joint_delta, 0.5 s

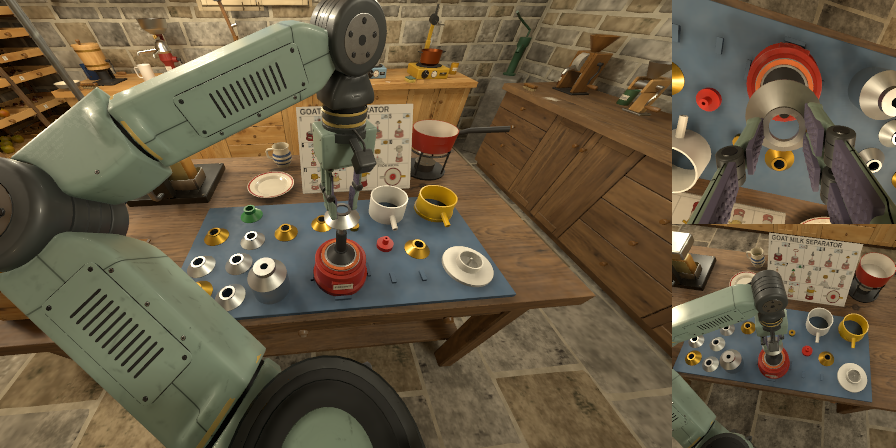R joints -59 114 57 115 53 106 96, 567 -47 254, 1 0 -100, -26 97 0, 32. Torso joints 617. Base. Head -5 45. Camera 237 -7 529, 70 -6 -71, -9 -100 0

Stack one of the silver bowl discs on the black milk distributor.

R496477523534524477492469
